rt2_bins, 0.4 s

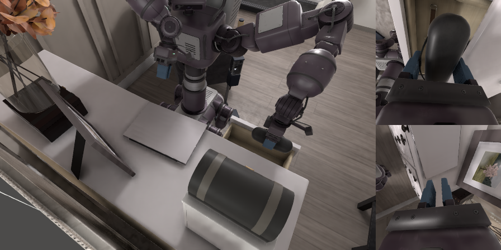R 439 93 1246, 55 7 -83, 82 14 55, 17. L 387 559 1093, 13 0 -99, 99 0 13, 69. Camera 942 524 1829, -49 -31 -82, -53 85 -1

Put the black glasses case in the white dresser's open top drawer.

0 131 150 84 130 126 120 210 133 130 76 128 113 128 82
